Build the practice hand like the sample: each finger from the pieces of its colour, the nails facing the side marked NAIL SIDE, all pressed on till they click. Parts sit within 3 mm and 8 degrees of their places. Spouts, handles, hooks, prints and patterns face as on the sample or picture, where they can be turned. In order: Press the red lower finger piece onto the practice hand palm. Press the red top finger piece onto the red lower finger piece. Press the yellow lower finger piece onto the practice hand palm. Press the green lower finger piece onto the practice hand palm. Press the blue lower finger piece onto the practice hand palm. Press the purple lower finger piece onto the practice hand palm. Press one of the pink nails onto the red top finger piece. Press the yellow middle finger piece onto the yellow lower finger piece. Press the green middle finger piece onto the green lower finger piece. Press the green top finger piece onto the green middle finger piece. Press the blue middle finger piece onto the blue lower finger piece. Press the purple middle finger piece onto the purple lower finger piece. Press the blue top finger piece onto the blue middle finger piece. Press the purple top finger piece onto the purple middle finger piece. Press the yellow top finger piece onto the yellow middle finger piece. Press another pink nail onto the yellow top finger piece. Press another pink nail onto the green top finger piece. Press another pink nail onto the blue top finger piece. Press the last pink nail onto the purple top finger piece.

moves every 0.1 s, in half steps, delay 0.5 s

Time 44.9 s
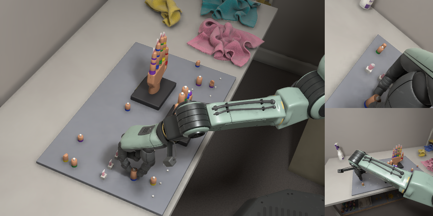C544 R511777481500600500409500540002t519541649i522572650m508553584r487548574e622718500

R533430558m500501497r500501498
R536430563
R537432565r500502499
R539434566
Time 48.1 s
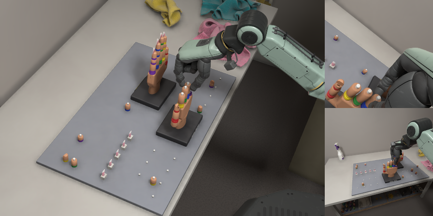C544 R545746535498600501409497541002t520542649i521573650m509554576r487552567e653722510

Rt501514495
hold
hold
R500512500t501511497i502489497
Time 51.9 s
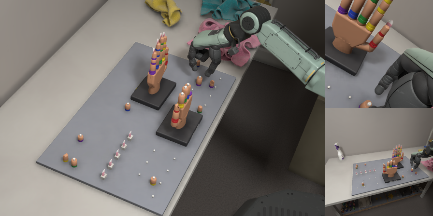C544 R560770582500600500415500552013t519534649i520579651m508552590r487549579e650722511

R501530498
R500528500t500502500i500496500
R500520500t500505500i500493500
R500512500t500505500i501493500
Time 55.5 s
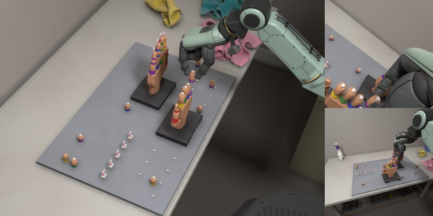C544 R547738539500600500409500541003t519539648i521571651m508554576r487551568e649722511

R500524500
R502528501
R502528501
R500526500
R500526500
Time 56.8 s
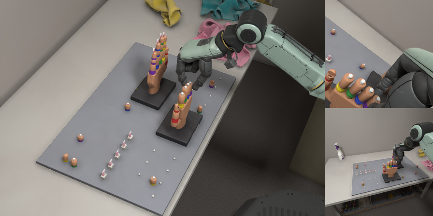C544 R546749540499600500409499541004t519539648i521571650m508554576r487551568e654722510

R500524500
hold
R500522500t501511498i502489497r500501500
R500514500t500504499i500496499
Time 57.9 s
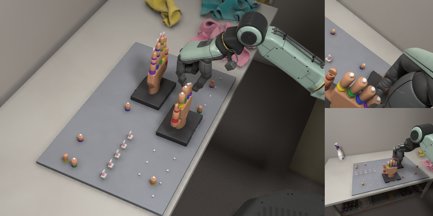C544 R546750540498600500409498541005t519538648i521571650m508554576r487551568e655722509

Ri500504500m500499505r500499504
R500490500t501500500r500499506
R500476500t501501501m500497506r500498509
R498458499t500504501i500495500m499500510r500499508
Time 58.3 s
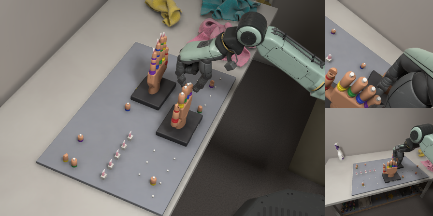C544 R546751540498600500409498541008t519536648i521572650m508554576r487551568e655722509

R495442496t500505500i500495500
R487442483501502503500t500503499i500497499
R472454465501504504500t501507498i501494498m500501500r500500499
R457474447501504504500t500502500i500499500m500500501r500500501
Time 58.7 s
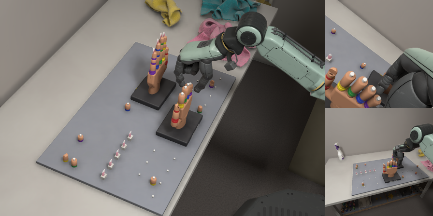C544 R546750540498600500409498541013t519533648i521578650m508553580r487550571e655722509

R439490431502506507500i500501501r500500501
R431510422502506507500m500500501
R429524421501506504500
R430536426501508504500
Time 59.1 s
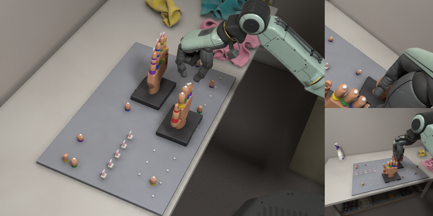C544 R545739538497600501409497541006t519537649i521574650m508552589r487549579e650722511

R432542426501508504500
R433548429500506506500
R433550431500506506500
R435552430501506504500
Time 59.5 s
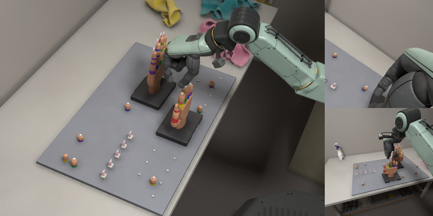C544 R533736524493600503411493545004t520539648i521573650m508552590r487548580e641722511

R435552430501504504500
R436556432501504504500
R438558433500504506500
R443556437500502506500
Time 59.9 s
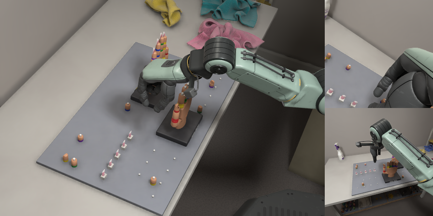C544 R517745508490599504414490550005t519539649i521573650m508553590r487549580e631720507

R451552445501502504500
R464546463501502504500
R481538481
R493526496
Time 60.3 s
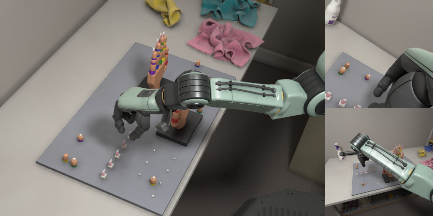C544 R502757493488599506417487554005t519539649i521573650m508553590r487549580e619717501

R498512499
hold
hold
hold
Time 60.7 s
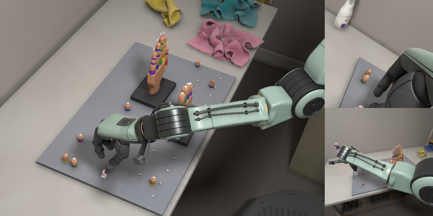C544 R492768480485599507418484555005t519539649i521573650m508553590r487549580e608711494

R501520503
R503536503t500502500i500498500
R501530503t500505500i500495500
R500514500i500494500
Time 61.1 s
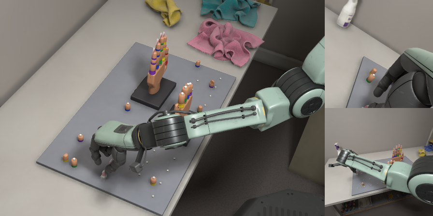C544 R490771479484599507418483555005t519539649i521573650m508553590r487549580e607711493

R500504500t500505500i501494500
Rt500504500i501494500
Rt500504500i501494500
Rt500504500
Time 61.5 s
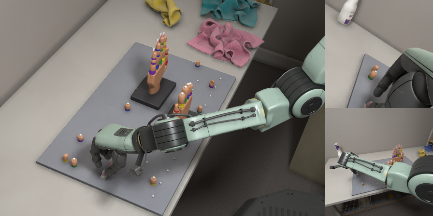C544 R491775480485599507418483555004t519539649i521573650m508553590r487549580e606711493

Rt500503499i500495498m500500499
Rt501507497i501493497m500500497r500500497
Rt501512495i501491496m500500496r500500496
Ri501493497m500500496
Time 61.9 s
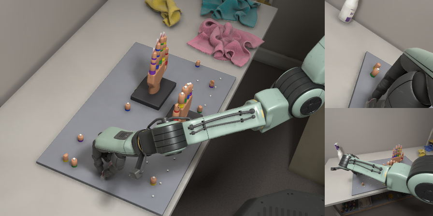C544 R491777480484599507418483555000t520545649i522566651m508553590r487549580e606710493

Rt501512496m500500496r500500497
Ri501494498m500500496r500500497
R500498500
R502486501m500500496r500500497
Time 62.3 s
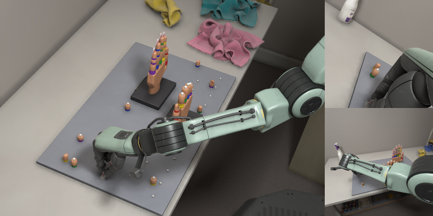C544 R491777480484599507418483555000t519544649i522561650m508553589r487549579e606710493

R505470504
R518456515i501495498m500500496r500501497
R535448529
R550446540t502512497m500501497r500501497
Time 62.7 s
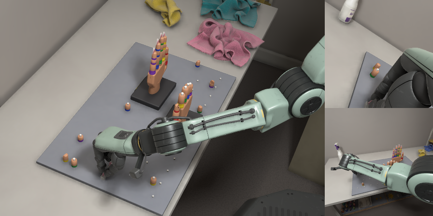C544 R491777480484599507418483555000t519544649i523561650m508553583r487549574e606710493

R558444547
R563442551500498500500
R568440555t502512496r500502499
R571442558503498499500
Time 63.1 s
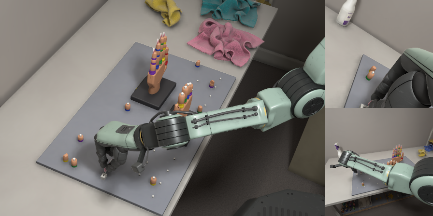C544 R493771481484599507418483555000t519544649i523561650m508553579r487549571e609712495

R571444560
R573448560501498498500
R573450560
R573458560
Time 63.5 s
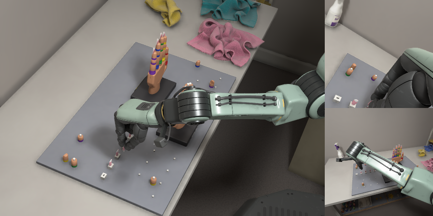C544 R505759491484598506418483555000t519544649i523561650m508554576r487550568e623718501

R571470558501498498500
R560488548
R543504536
R525518521
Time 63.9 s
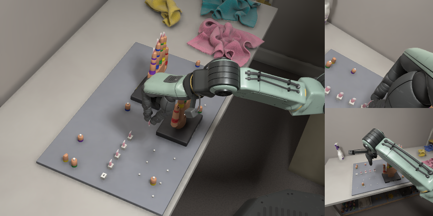C544 R520746503484598506417483553000t519544649i523561650m508554576r487552568e637721507

R510526508
R502520501
hold
hold
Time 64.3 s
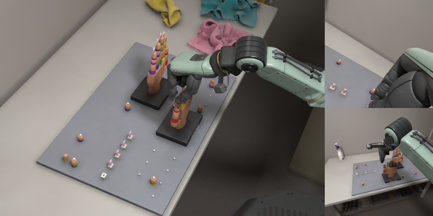C544 R535740515484599506416483552000t519544649i523561650m508554576r487552568e651722511

hold
R497502503500506500500t503513496i501496498
R492504506498510499500
R493504502
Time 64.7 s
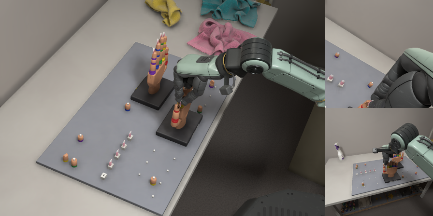C544 R539744518484599506416484552000t519544649i523561650m508554576r487552568e656722511

R497506501
R502508501
R502508501
R500506500
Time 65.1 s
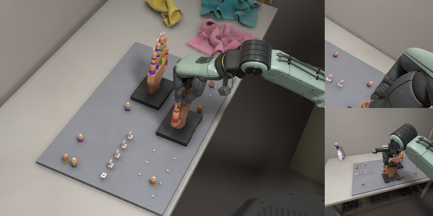C544 R538744518485599506418484555000t520544649i523561650m508554576r487552568e655722511

hold
hold
hold
R500508500
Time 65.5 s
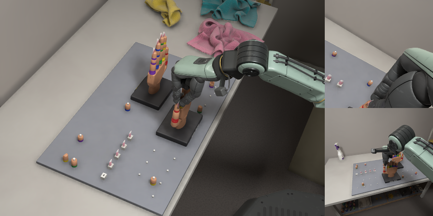C544 R538746518485599506419484556000t520544649i523561650m508554576r487552568e654722511

R500516500
R502522501
R502526501
R500526500
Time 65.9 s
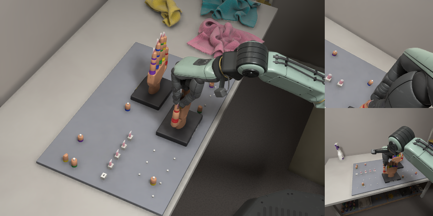C544 R538746518485599506419484556000t520544649i523561650m508554576r487552568e654722511

R500526500t501511497i501492497
hold
hold
R500516500t501506499i501496499
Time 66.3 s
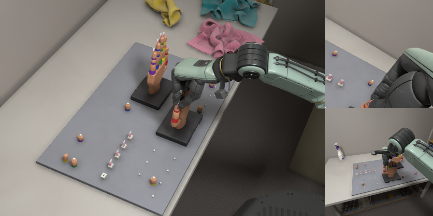C544 R538747518484598506419483556000t520545649i523561650m508554576r487552568e655722511

R500506500t500501500i500501500
R499506502t500500499
Rt500499499i499501500
R502506501i500502501
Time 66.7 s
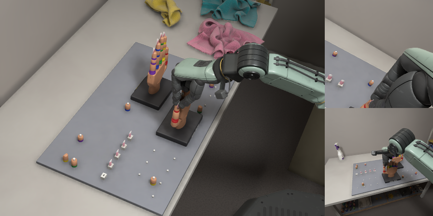C544 R538747518483598506419483556000t519545649i523561650m508554576r487552568e655722511

Rt501500500i500503501
Rt500496500i499507501m500500501r500500501
Rt500491500i498513500m500499506r500498505
R500504500t500491500i497520500m500500507r500497508
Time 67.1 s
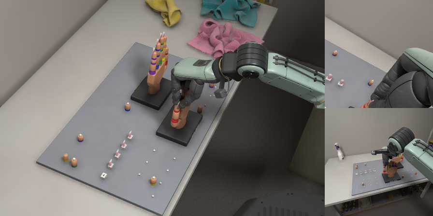C544 R537747518485599506419484556000t519543649i523561650m508554576r487552568e655722511

Rt500496500i498514499m500500506r500497508
R500498500t500501500i499502499r500499506
R500484500t500503500i500495500m500500503r500500504
R498470499500502500500t501500500i500499500m500498505
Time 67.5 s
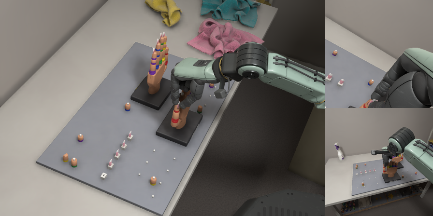C544 R538747518485599506419484556000t519540648i523564650m508554577r487552568e655722511

R496462494499502497500t500499500
R494466485497504495500m500500503r500500501
R486484466498508493500m500501502
R479506444496510492500
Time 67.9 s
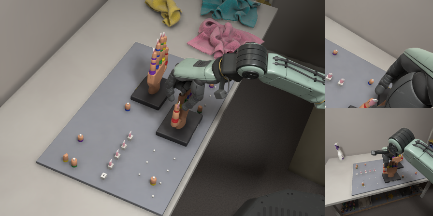C544 R538747518485599506419484556011t519535648i520578650m508553584r487548578e655722511

R472530427496512492500
R470550420496514492500
R472562419496514492500
R474566420496512492500
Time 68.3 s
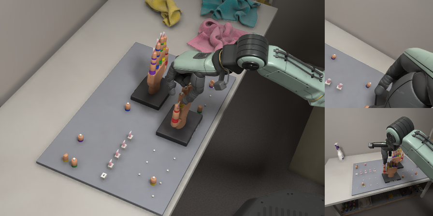C544 R537740516487599505420486558011t519535648i521578650m508552589r487549580e650722510

R476570422496510494500
R476572427495508496500
R479568436496504494500
R483560450496502494500
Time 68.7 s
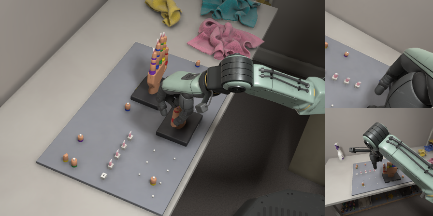C544 R531748500493600504425492566011t519535648i521578650m508552590r487549580e639722507

R489548471
R496534488498502499500
R501518496
hold
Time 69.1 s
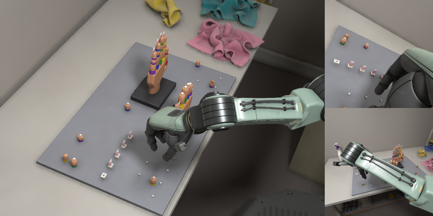C544 R526764483498600502430497572011t519535648i521578650m508552590r487549580e629720501

hold
hold
R499512502
R499524502
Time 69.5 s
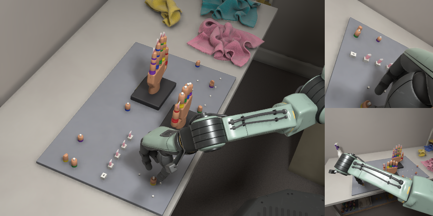C544 R524773477501600501431500573011t519535648i521578650m508552590r487549580e624718497

R500530500
R500528500t500501500
R500520500t500504500i500496500
R500510500
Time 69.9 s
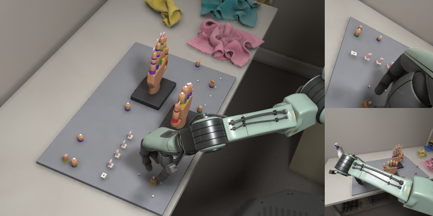C544 R524773477500600500431500573011t519535648i521578650m508552590r487549580e625718497

R500504500t500504500i500496500
R500502500t500504500i500496500
Ri500496500
Rt500504500i501496500
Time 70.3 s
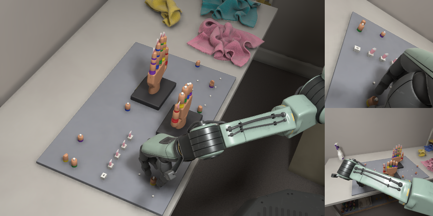C544 R524780478500600500431500573011t519535648i521578650m508552590r487549580e624718497

Rt500502499i500497499m500500499r500500499
Rt501508497i501492497m500500497r500500497
Rt501514495i502487495m500499496r500500496
Ri502487496m500500496
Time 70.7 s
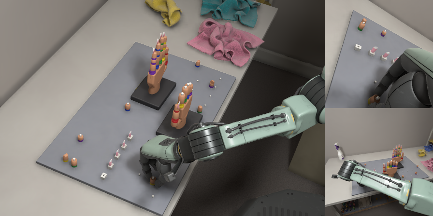C544 R524781478500600500431500573004t519540649i521573650m508553590r487549580e624718497

R500496500i502487496m500500496r500500497
R499484502500498500500t502513496m500500496r500500497
R502470507500496500500m500500496r500500497
R508456520500492500500m500500496r500501497
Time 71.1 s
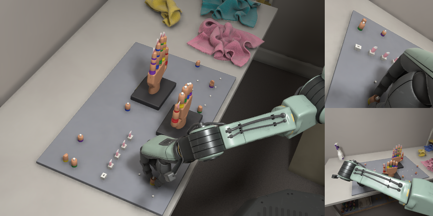C544 R524781478500600500431500573002t520541648i521571650m508553588r487549578e624718497

R513442536500488500500m500500496r500501497
R518432553500484500500
R521428562500482500500m500500497r500501497
R522426566500484500500
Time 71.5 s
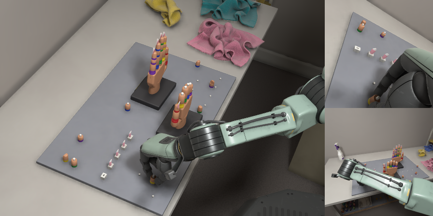C544 R524778478500600500431500572001t519542648i521571650m508553583r487549574e625718497

R521426568500484500500m500501498r500501498
R523428569501484498500
R524430572501484498500
R524432573500484500500
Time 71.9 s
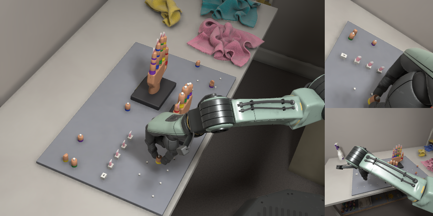C544 R527765487500600500424500565001t519542648i521571650m508553578r487550571e631720502

R524436573500484500500r500501499
R522446573501486498500
R522462566503490499500
R518484554503492499500
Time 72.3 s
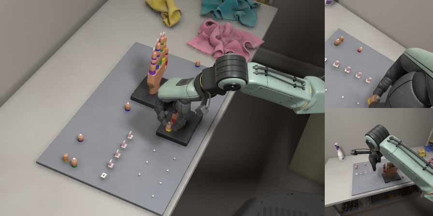C544 R532749502500600500416500555001t519542648i521571650m508554576r487551568e638721507

R514504539500494500500
R508518520500496500500
R502524507
R499516502
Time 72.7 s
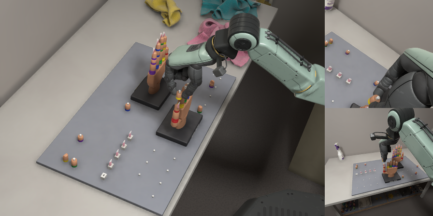C544 R537736518500600499410500545001t519542648i521571650m508554576r487552567e641722510

hold
hold
hold
R501506498503500503500
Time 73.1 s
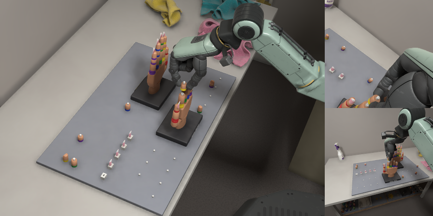C544 R540737525500600500409500541001t519542648i521571650m508554576r487552567e644722511

R501512498506500506500
R503514499
R502512501
R500514500t503513496
R500518500
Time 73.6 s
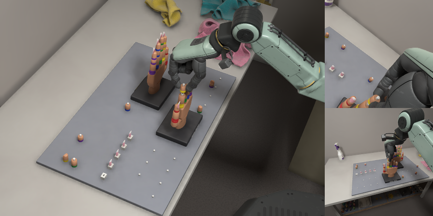C544 R540738525500600500409500541001t519542648i521571650m508554576r487552567e645722511

R500520500
R500524500
R500524500
R500524500t502513496
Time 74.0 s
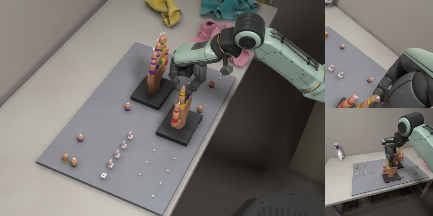C544 R540741525497600503409497541001t519542648i521571650m508554576r487552567e648722511

hold
hold
R500512500t501507498i501494498
R500504500t501500500i500499500
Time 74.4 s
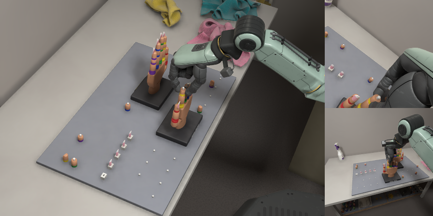C544 R540742525496600503409496541001t519542648i521571649m508554576r487552567e649722511

R498504499t500499500i500500499
Rt500499500i500501500
R500504500
Rt500499500i500501500
Rt500498500i499502500
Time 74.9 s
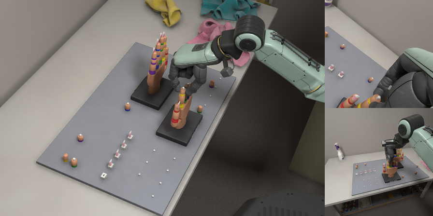C544 R540742525497600503409496541002t519541647i521571649m508554576r487552567e649722511

hold
R500498500i500501500
R500484500t501499500i500502500m500498503r500498504
R498470499500498500500t501498501i500503501m500500505r500497507
